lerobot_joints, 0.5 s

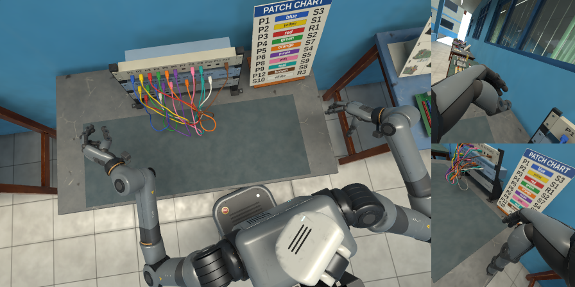R joints -52 50 53 138 97 -70 -3, 309 -419 223, -7 29 -95, 98 18 -2, 96, tips 17 -13 122, 29 106 123, 6 107 125, -18 107 121. L joints -2 43 4 122 -10 -51 116, 603 416 359, 90 -22 -37, -33 -91 -26, 20, tips 17 -28 123, 25 -65 125, 6 -65 125, -13 -40 67. Torso joints 677. Base. Camera 231 142 1196, 20 -8 -98, -40 -92 0
{"right_j1.pos": -52.1, "right_j2.pos": 50.0, "right_j3.pos": 52.7, "right_j4.pos": 138.3, "right_j5.pos": 96.7, "right_j6.pos": -70.1, "right_j7.pos": -3.4, "right_grip.pos": 100, "right_thumb_x.pos": 16.9, "right_thumb_y.pos": -12.8, "right_thumb_z.pos": 121.9, "right_index_x.pos": 29.1, "right_index_y.pos": 106.1, "right_index_z.pos": 123.5, "right_middle_x.pos": 5.6, "right_middle_y.pos": 107.1, "right_middle_z.pos": 124.6, "right_ring_x.pos": -18.0, "right_ring_y.pos": 106.9, "right_ring_z.pos": 121.0, "left_j1.pos": -2.4, "left_j2.pos": 43.1, "left_j3.pos": 3.6, "left_j4.pos": 122.2, "left_j5.pos": -9.5, "left_j6.pos": -51.4, "left_j7.pos": 115.7, "left_grip.pos": 21, "left_thumb_x.pos": 17.2, "left_thumb_y.pos": -28.4, "left_thumb_z.pos": 123.5, "left_index_x.pos": 25.2, "left_index_y.pos": -65.3, "left_index_z.pos": 124.8, "left_middle_x.pos": 5.6, "left_middle_y.pos": -64.7, "left_middle_z.pos": 124.9, "left_ring_x.pos": -13.1, "left_ring_y.pos": -40.3, "left_ring_z.pos": 66.8, "t1.pos": 677.2, "forward.pos": 0.0, "left.pos": 0.0, "turn_left.pos": 0.0}

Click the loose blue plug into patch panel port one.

{"done": true}
